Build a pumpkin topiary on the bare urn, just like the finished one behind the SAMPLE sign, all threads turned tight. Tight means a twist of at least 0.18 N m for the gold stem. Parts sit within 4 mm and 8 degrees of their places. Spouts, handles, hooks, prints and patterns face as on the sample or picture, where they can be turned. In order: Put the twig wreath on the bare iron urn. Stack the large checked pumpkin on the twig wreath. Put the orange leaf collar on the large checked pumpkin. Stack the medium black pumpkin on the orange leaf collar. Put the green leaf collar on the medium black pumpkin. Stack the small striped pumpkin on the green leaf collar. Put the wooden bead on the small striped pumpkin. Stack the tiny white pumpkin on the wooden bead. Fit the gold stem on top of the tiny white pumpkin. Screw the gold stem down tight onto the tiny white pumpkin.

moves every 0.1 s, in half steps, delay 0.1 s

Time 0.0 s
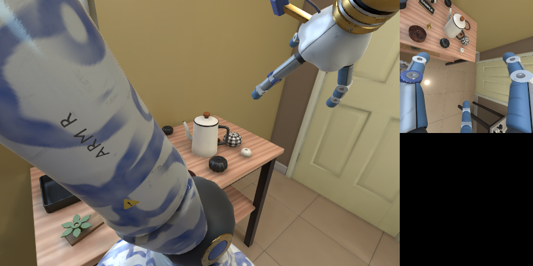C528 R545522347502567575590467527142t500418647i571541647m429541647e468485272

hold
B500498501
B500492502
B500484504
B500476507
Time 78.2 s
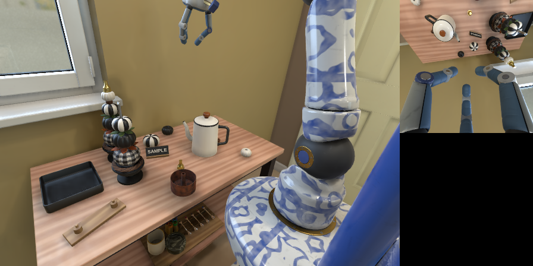C528 R493510433478596519402479495039t500473646i524514646m477514647e556479363

R576516574503488495500
R572526570502486493500
R571532568502488493500
R567538564502488493500
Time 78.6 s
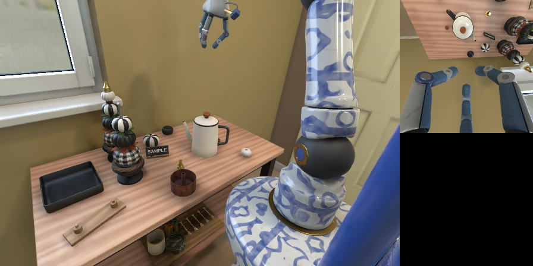C528 R509514448480596518403483485039t500473646i524514646m477514647e560480370

R558536553503490495500
R542528538502494496500
R525518523500496497500
R512510511
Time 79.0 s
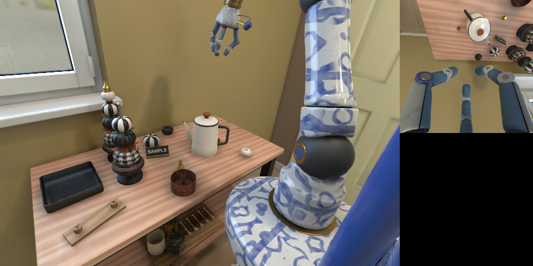C528 R520521458482597517403486479039t500473646i524514646m477514647e563482375

R503502503
hold
hold
B500501500
B500508500
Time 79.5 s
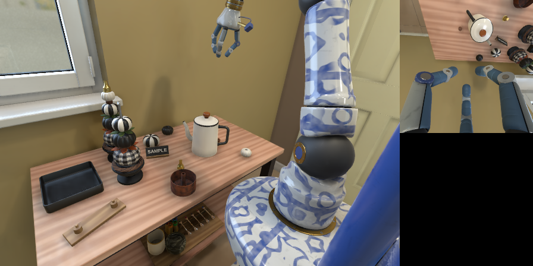C528 R521522459483597517403487478039t500473646i524514646m477514647e563483376

B500520500
B500533500
B500539500
B501538499
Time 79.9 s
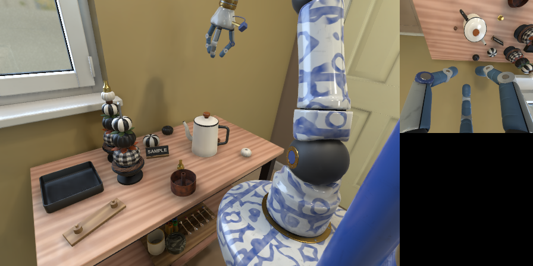C528 R513522453483597517403487478039t500473646i524514646m477514647e557483371

B501531499
B500518500
hold
hold
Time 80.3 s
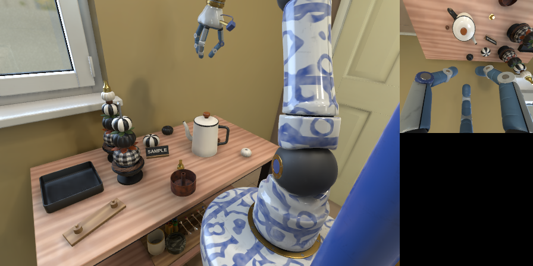C528 R504522446483597517403487478039t500473646i524514646m477514647e547483364

hold
hold
hold
hold
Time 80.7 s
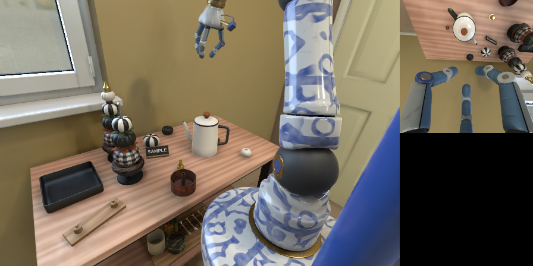C528 R505522446483597517403487478039t500473646i524514646m477514647e547483364

R503510503500498500500
R507524505499496498500
R515548511497494497500
R520568517498492494500
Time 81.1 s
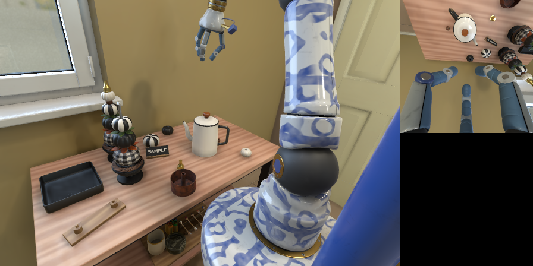C528 R506525447483597516404487476039t500473646i524514646m477514647e547483364

R525582523498488494500
R531590526498486494500
R534592529496486493500
R534590529496488493500
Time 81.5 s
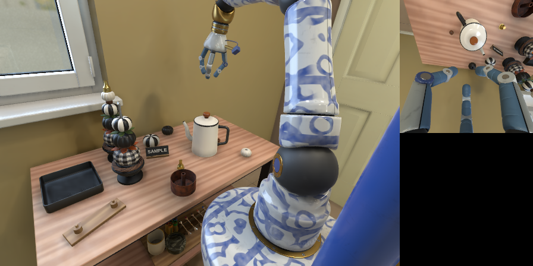C528 R512544452486598512406490468039t500473646i524514646m477514647e549484367

R535590531498488494500
R536590529498486494500
R536592529495486494500
R533592532495486494500
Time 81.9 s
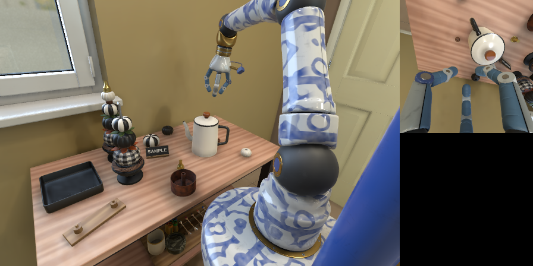C528 R519563458489599508409494459039t500473646i524514646m477514647e551489375

R532592530496488495500
R531592526498488494500
R528594523498486494500
R526596520496486495500
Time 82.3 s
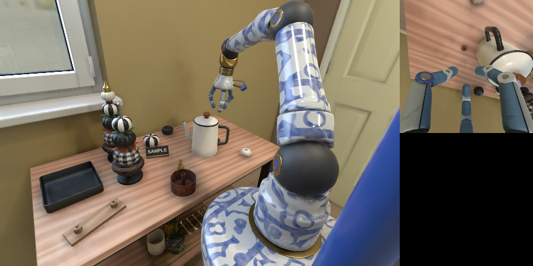C528 R526583464493600503413495450039t500473646i524514646m477514647e553497385

R518598511496486495500
R510598505496488495500
R500592497496488495500
R496582493497490497500
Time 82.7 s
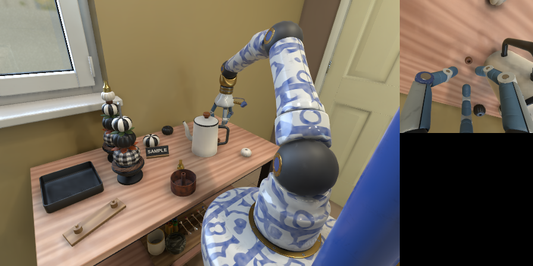C528 R530604466496600499419496442039t500473646i524514646m477514647e554507394

R495556491500494497500
R496534495
R497516497500500500500
hold
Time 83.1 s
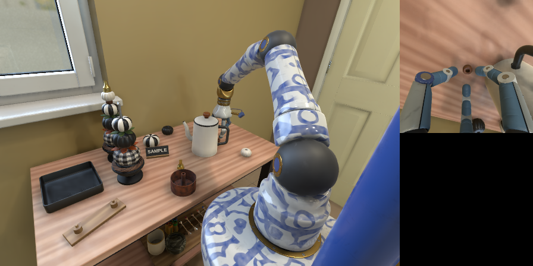C528 R529616464497600498421496439039t500473646i524514646m477514647e553512398

hold
hold
R500500500
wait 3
R499506498
R497514500
R496526498
